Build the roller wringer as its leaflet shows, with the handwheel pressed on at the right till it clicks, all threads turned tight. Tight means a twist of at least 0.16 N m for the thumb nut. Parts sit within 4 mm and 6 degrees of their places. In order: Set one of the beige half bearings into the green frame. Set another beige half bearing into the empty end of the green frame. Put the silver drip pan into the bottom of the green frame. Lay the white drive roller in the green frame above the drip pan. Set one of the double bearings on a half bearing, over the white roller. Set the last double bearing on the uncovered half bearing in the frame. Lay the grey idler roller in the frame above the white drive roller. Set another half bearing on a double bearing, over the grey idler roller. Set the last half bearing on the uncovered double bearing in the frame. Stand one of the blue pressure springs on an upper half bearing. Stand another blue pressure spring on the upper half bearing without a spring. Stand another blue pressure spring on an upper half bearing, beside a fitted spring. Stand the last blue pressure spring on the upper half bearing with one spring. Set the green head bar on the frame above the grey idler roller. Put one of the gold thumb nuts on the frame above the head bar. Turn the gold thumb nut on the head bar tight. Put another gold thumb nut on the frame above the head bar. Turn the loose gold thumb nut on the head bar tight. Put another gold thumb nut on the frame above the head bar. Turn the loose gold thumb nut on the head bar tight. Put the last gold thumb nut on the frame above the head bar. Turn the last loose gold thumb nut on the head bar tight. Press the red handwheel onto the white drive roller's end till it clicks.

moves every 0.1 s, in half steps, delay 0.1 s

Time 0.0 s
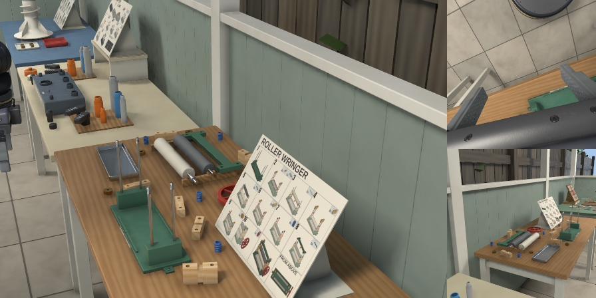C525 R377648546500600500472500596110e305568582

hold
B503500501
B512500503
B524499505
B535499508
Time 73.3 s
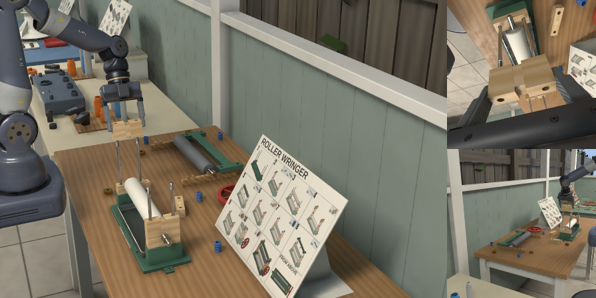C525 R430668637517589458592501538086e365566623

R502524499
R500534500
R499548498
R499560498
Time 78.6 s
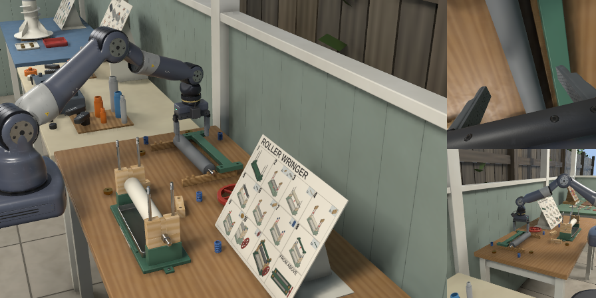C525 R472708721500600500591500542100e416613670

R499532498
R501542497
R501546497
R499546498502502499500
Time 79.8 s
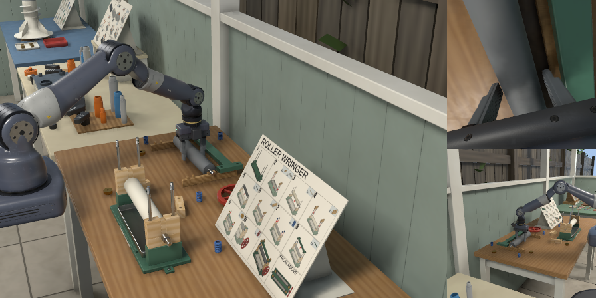C525 R473728721500600500591500541057e420624673

R499498498500500500460
R499498496500500500460
R499494496500500500490
R499480496500500500490
R499460496500500500490
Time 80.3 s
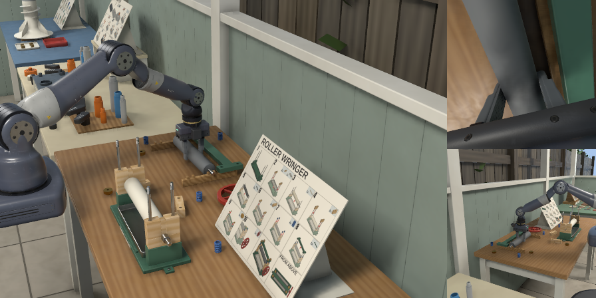C525 R473728721499600500591501541047e419624673

R498428488
R494406472
R490400446
R483408423
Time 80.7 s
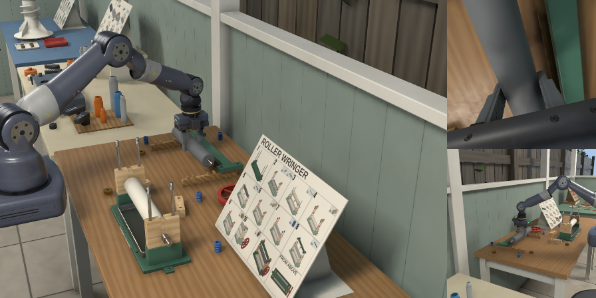C525 R472713717500600500591500542047e416610667

R480412409
R479414407
R480414405
R480414405500502500500
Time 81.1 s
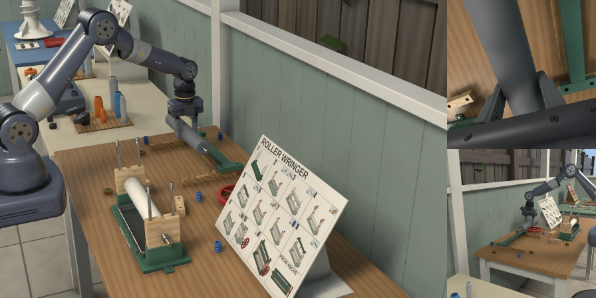C525 R467695697500600500591500542047e408591653

R480418405
R480420405
R478424399
R476432395
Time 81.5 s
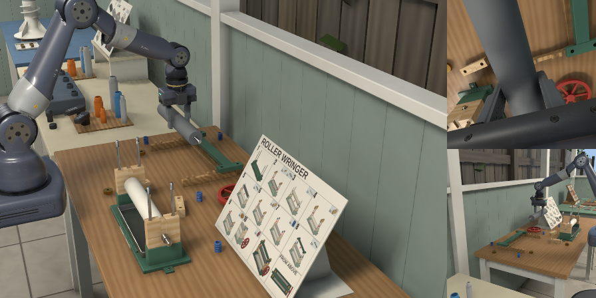C525 R463678677500600501591500541047e397578638

R477442391498502501500
R476450389
R476458383
R474466379
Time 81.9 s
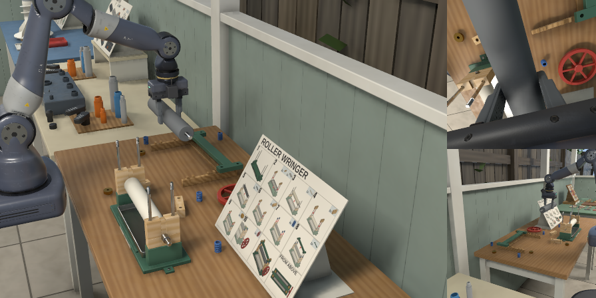C525 R457667653500600500591500540047e385571626

R474478377
R472486380
R472492380
R474496377
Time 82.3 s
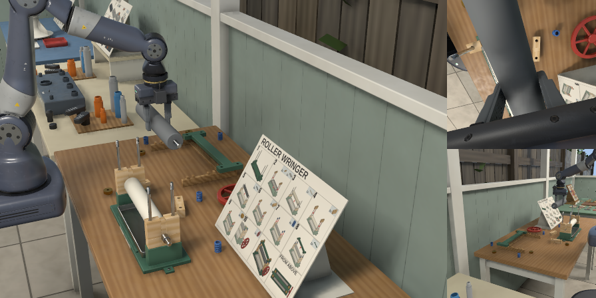C525 R451664627500600501591500540047e376568618

R474502379498502501500
R475512387
R484546431
R492582475
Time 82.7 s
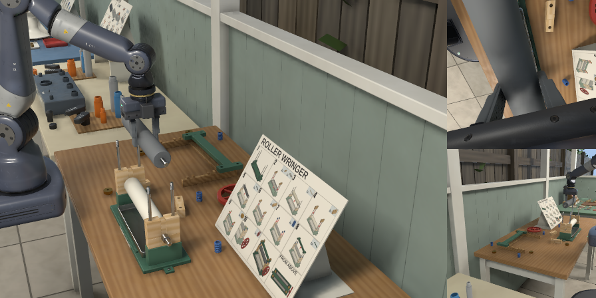C525 R446667603500600500592500540047e375568613

R499594498
R501584502
R500562500
R500540500
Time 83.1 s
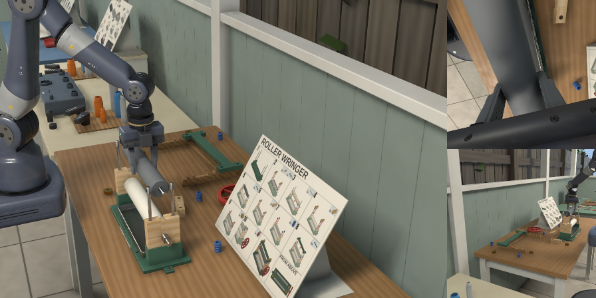C525 R446687602499600500592501540047e387571611

R498516501
R498502501
hold
hold
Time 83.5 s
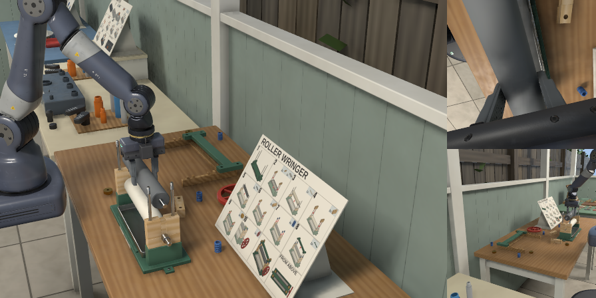C525 R446691602499600500592501540047e389572611

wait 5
R496506501500502500500
R494518502
R494524502
R496524501
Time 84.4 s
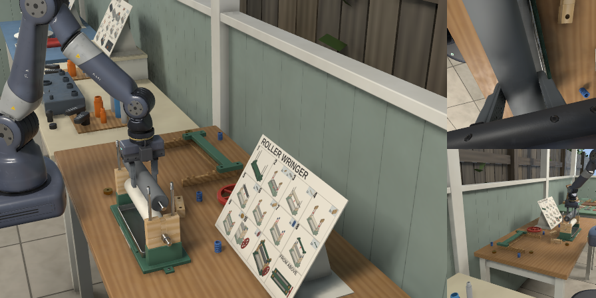C525 R445695602499600500592501539047e392573611

R497520499
R499514498
R498512501
R498510501
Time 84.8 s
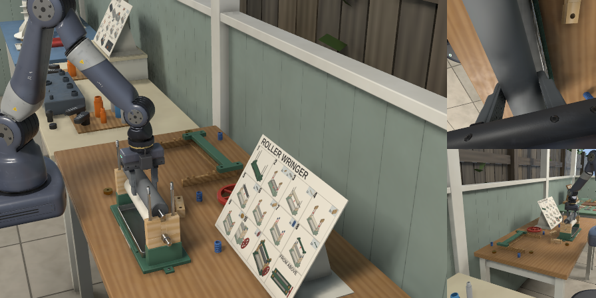C525 R445700602499600500592501539047e396575610

hold
hold
hold
hold
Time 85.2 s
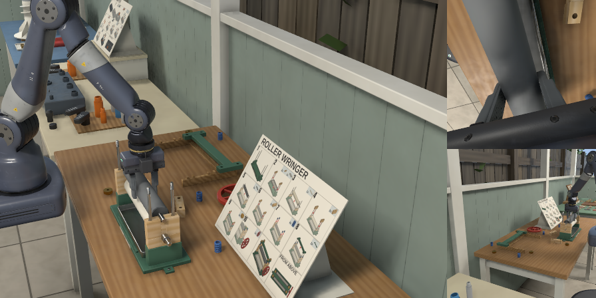C525 R445702602499600500592501539047e397575610

R498500501500500500515
hold
hold
hold
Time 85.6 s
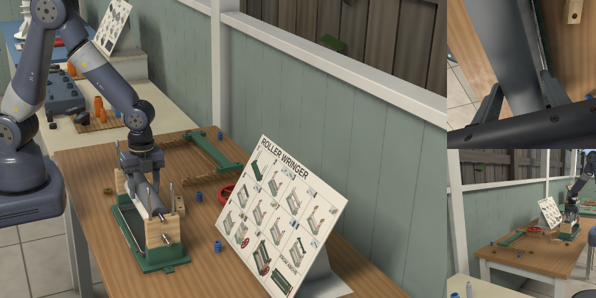C525 R445702602499600500592501539062e397575610

hold
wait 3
R500482500500500500540
R503460501502498499540
R513438516505486502540
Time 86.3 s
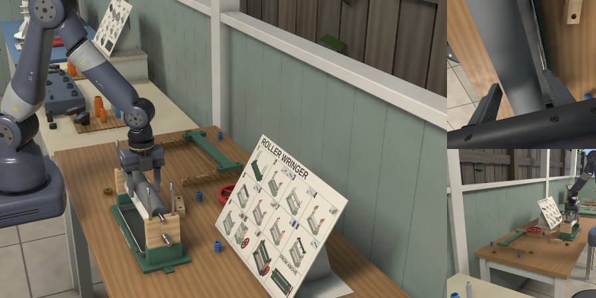C525 R445698602500600500592500539071e394574611

R525428536511470506533
R543440561518448512500
R554464578522432517500
R554510578521424522500
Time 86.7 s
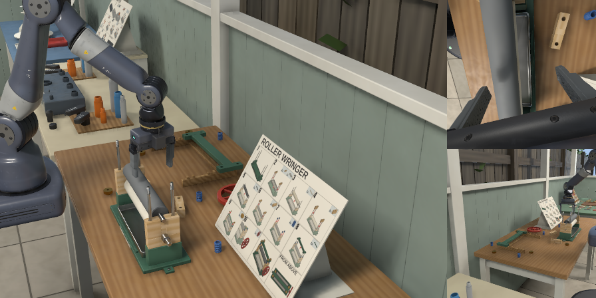C525 R454685615489599510572501570104e395574614

R546552568518424525500
R538576560515424527500
R537584556513424527500
R531578546508432525500
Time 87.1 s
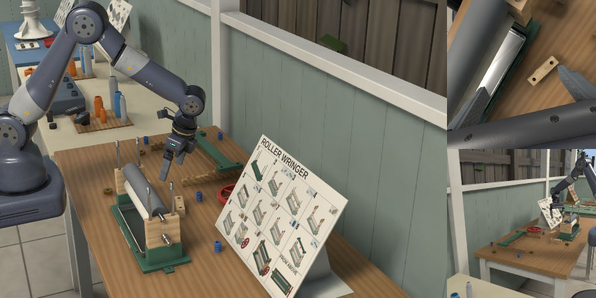C525 R463699628464593507521501598104e420592620

R525570537502440523500
R519552527500456517500
R513534516500472511500
R504514505500486504500
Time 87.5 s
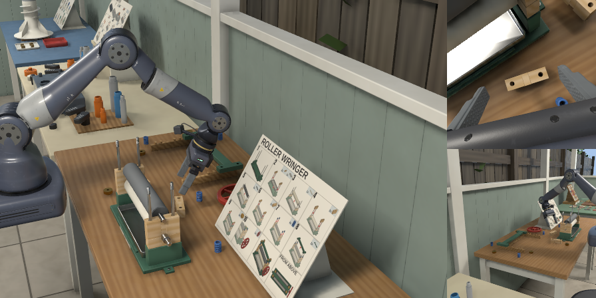C525 R468711635451587493486500599104e432608629

hold
hold
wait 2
R497510499
R493526498
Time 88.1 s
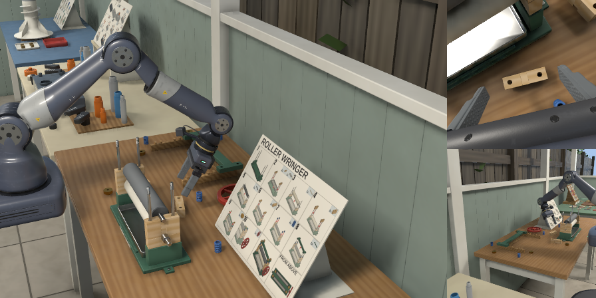C525 R468712635451587492484500599104e433609629

R489544498500502500500
R487556499
R489554498
R490548497
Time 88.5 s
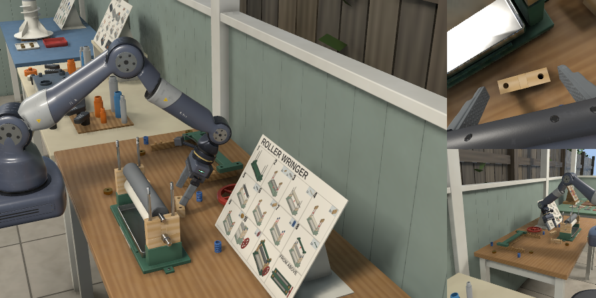C525 R466722635450586492485500599104e436615630

R492538497
R493526498
R496512500
hold
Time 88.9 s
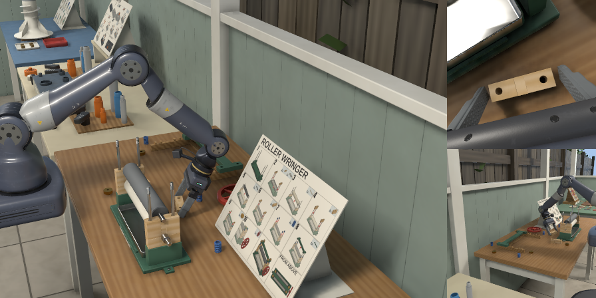C525 R465730634450586492485500599104e438618630

hold
R499498498500500500460
R499498498500500500460
R497498499500500500460
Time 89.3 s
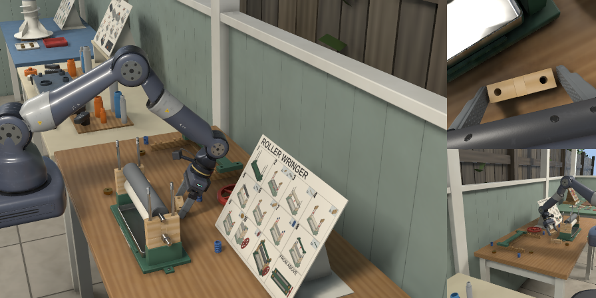C525 R465730634450586492485500599091e438618630

R498498501502500499460
R498498501502500499490
R499498498500500500490
R499496498500500500490
R499484498
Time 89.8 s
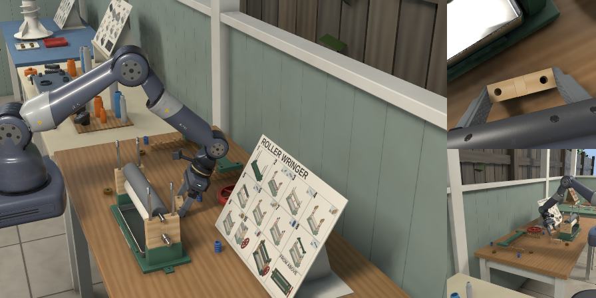C525 R465730634450586493485500599085e438618630

R499466496499498498500
R496440484499488498500
R494420472500474500500
R493410449501454502500
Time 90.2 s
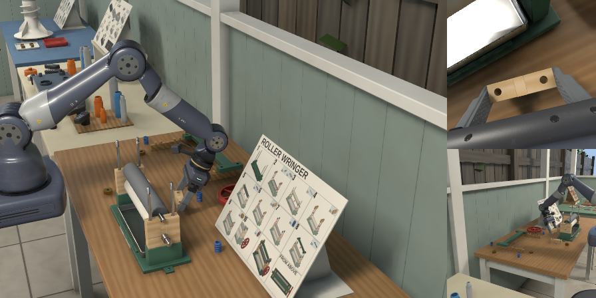C525 R465720632452587490478500598085e433609629

R492410430498436501500
R490408420498428501500
R490410418498426501500
R492412413498424501500
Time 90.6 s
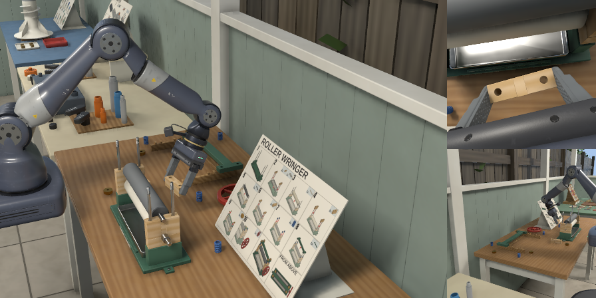C525 R463701617462587469436500577085e421593626

R491416411498424501500
R492422409498424501500
R492428407500424500500
R492432402500424500500
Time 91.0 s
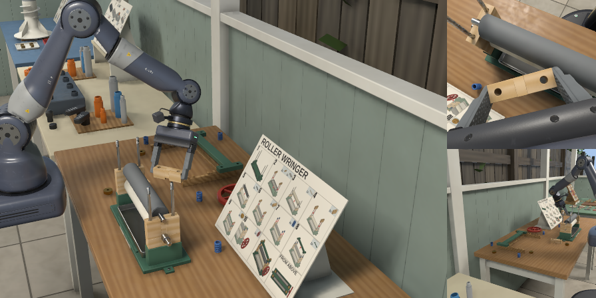C525 R461683598485587453404500529085e403578619

R490436403498426501500
R492444413498434501500
R493456426499444498500
R494470446499460498500
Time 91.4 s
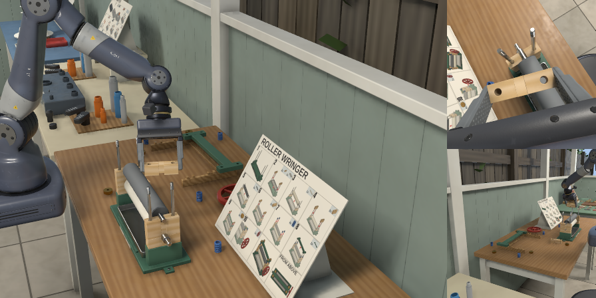C525 R459671578511587452403499477085e384570613

R495480465500474500500
R498490484
hold
hold
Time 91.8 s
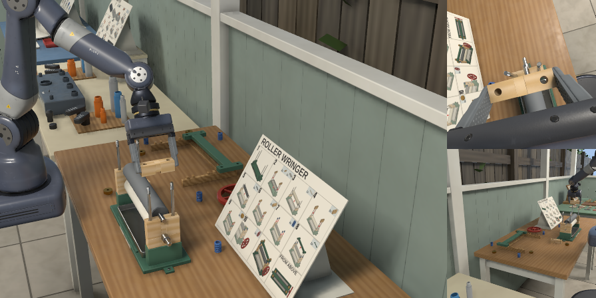C525 R459667571519587455408500461085e380569612

hold
hold
R505504485
R510508470497500499500
R508514467
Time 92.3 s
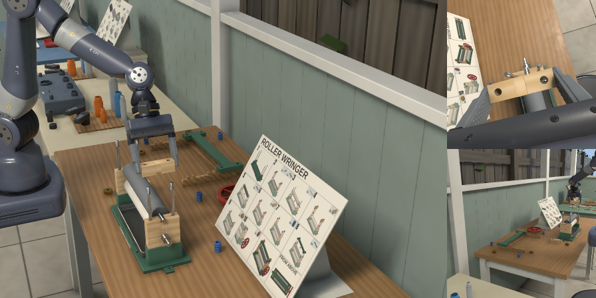C525 R459668569519587454408500461085e382569611

R507518474
R503518486
R500516496
R500516500
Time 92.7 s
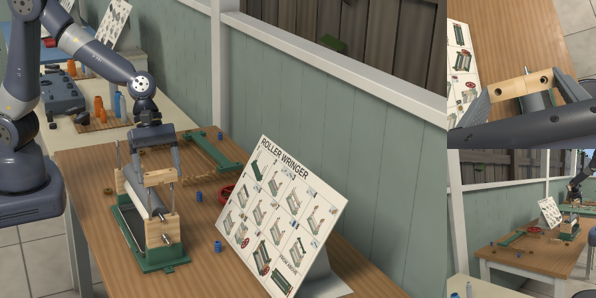C525 R461672565519586453408500461085e385571609

R500520500
R498532501
R498546501
R498558501
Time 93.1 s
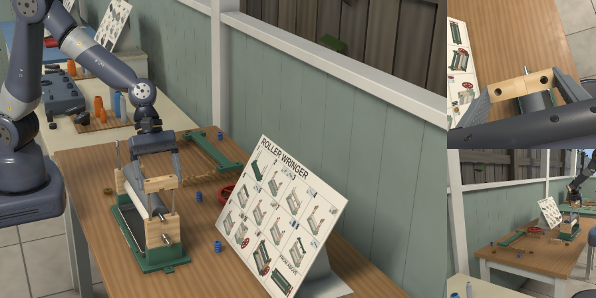C525 R461678564519586453408500461085e390572608

R498562501
R498558501
R498550501
R498538501
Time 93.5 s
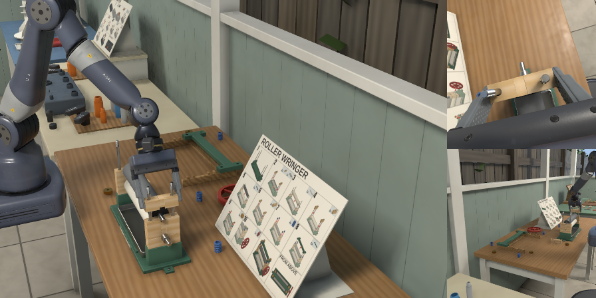C525 R461691564519586453408500461085e398577605

R498524501
R498512501
hold
hold
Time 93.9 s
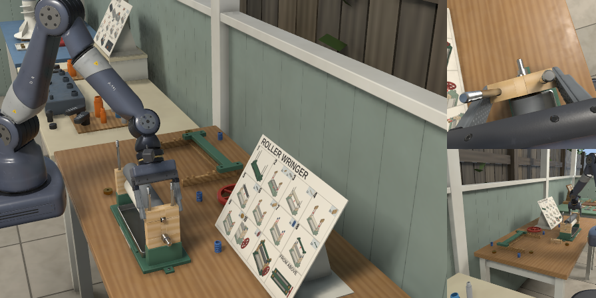C525 R461696564520586453408500461085e401578605

R498500501500500500515
hold
hold
hold
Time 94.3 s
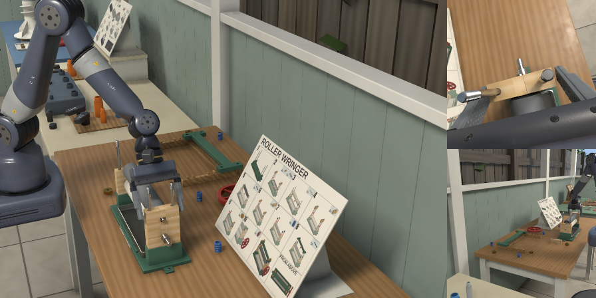C525 R461696565520586453408500461100e401578605

hold
hold
R499482503500500500504
R497464508
R494440513
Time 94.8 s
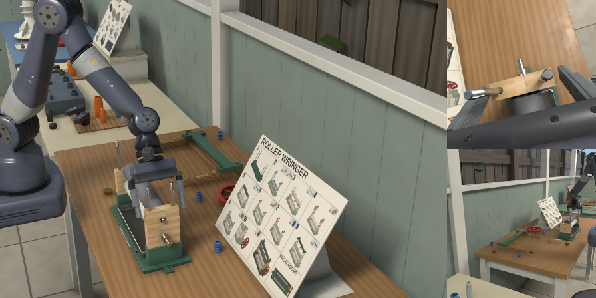C525 R460692565520586453408500461104e398576606

R491424521
R484420543
R477428567500498500500
R471438586
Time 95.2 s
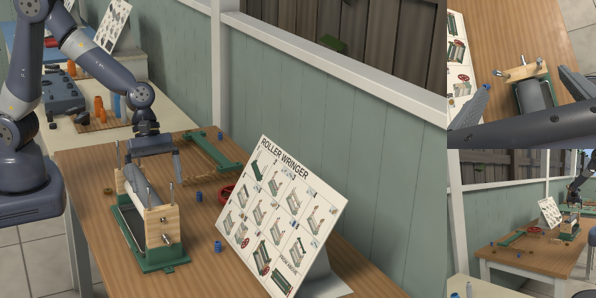C525 R457676575520586453408500461104e384570612

R468448598500496500500
R467454603501496502500
R468454605501496502500
R466456606
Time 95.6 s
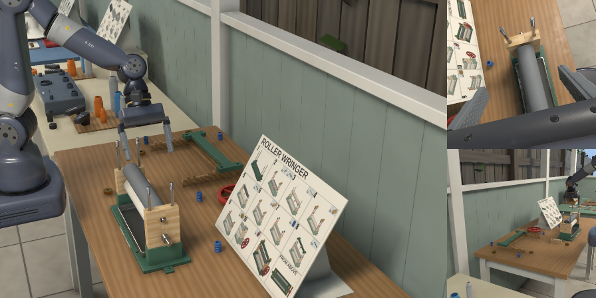C525 R450665597521586454409500458104e369566618

R466460606502498499500
R467464607502496499500
R466470606501496502500
R466488610501496502500
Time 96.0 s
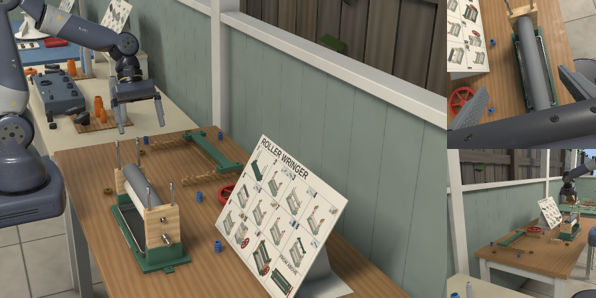C525 R442657620523586454410500455104e362566619

R466510606
R469542596503496501500
R473572586503496501500
R477590573501496502500
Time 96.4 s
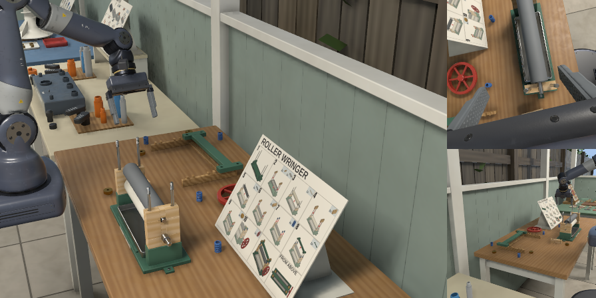C525 R436665642524586455412500453104e367567626

R478598564
R480602559502496499500
R481604557
R481604555503496501500
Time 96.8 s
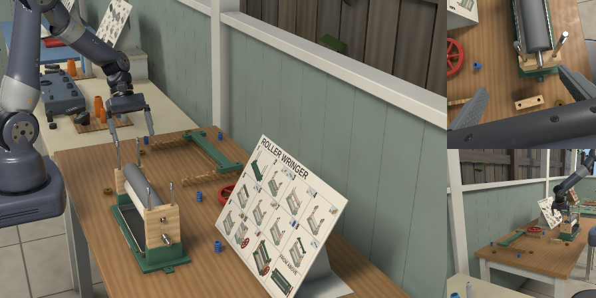C525 R432686655525586456413500451104e380572642

R482604552
R482594548503496501500
R486578540
R489556528
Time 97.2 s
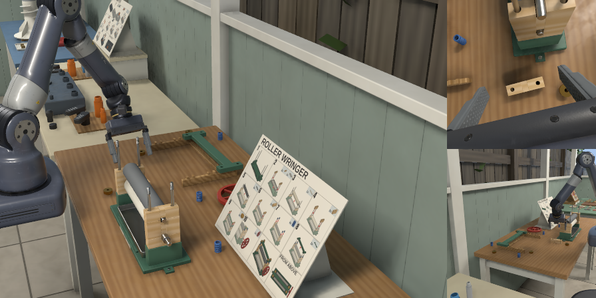C525 R428707666526586457414500448104e388583659

R494534517502498499500
R497516508
hold
hold
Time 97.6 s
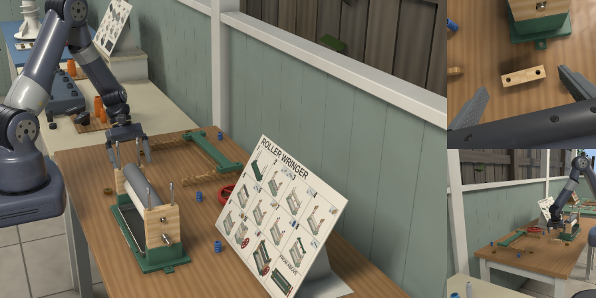C525 R427711669526587457415500448104e390586663

hold
hold
hold
R500498496
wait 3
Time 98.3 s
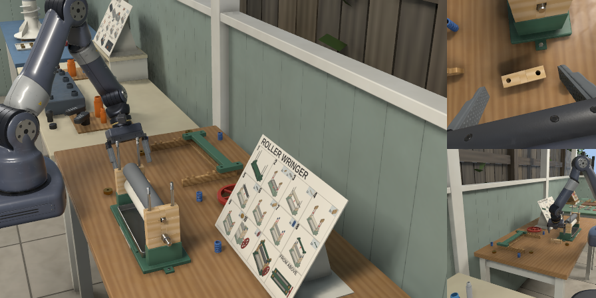C525 R428711669526587457415500448104e390586663

R502512495
R505526492
R506544489501502502500
R508556488
R508558488500502500500
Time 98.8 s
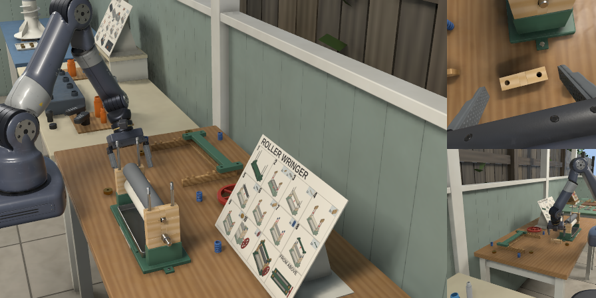C525 R429719667525587457414500448104e395592667

R506552489
R503540492
R502528495
R500512496
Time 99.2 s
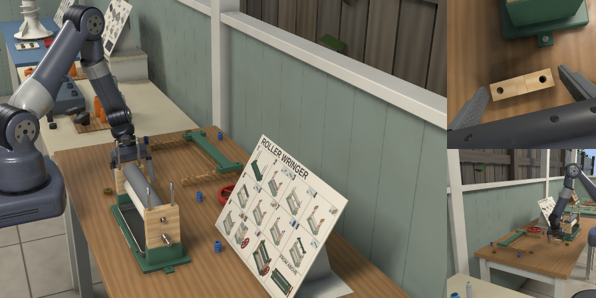C525 R430729666525587457414500449104e400599672

hold
hold
hold
R499500498500500500460
R499500498500500500460
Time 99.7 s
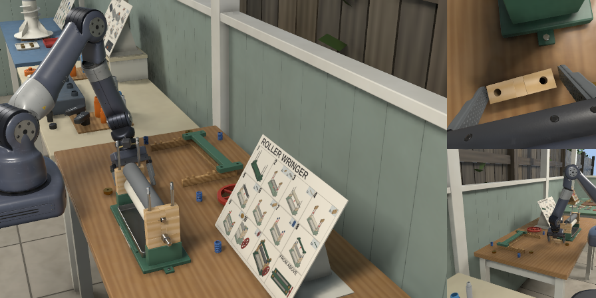C525 R430730665525587457414500449104e400599672

R499498498500500500460
R499498498500500500460
R499498498500500500490
R499500498500500500490
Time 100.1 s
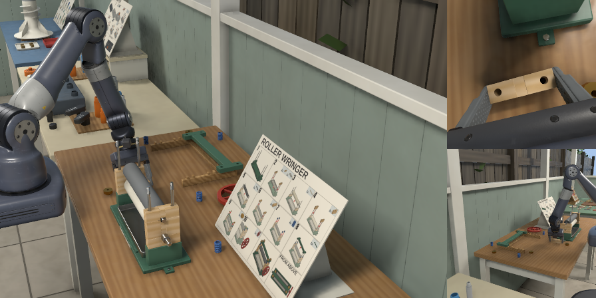C525 R430730665525587457414500449085e400599672

R499496498500500500490
R499482498
R501464497
R499440492
R498418484500502500500
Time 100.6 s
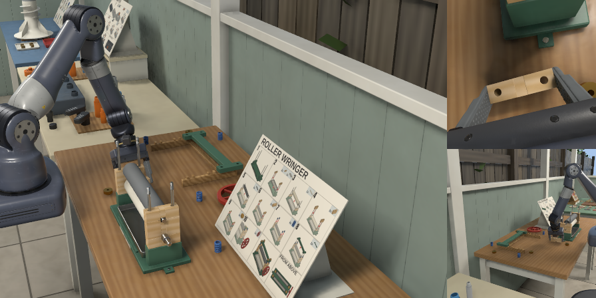C525 R430725665525587457414499449085e397593668

R497400471500506500500
R497392460500508500500
R497392454500508500500
R496388452499508498500
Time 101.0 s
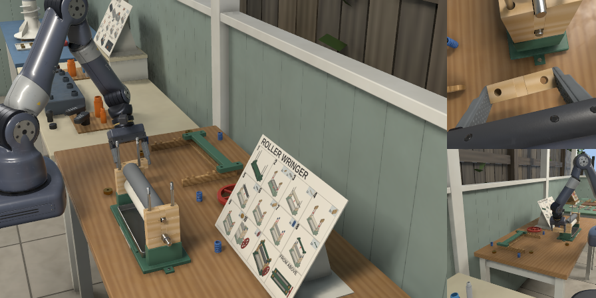C525 R430703659523587456412500453085e387578650

R494390453497508499500
R495392455498508501500
R497404458498508501500
R499416464498506501500
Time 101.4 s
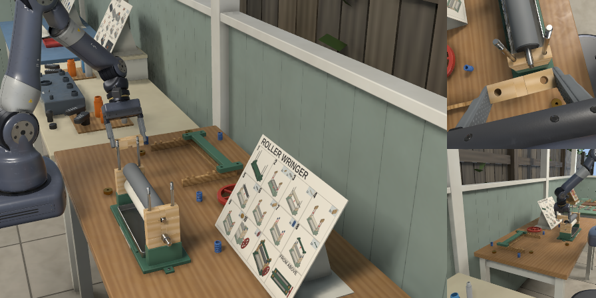C525 R428679649521587455409500458085e372568632

R499438475498504501500
R501460485
R501482491499502498500
hold
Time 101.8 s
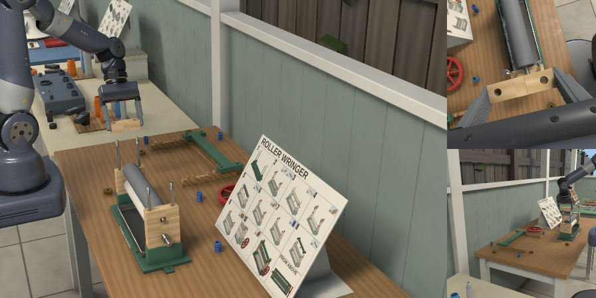C525 R428668644519587454408499460085e366566626

hold
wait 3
R500500500
hold
hold
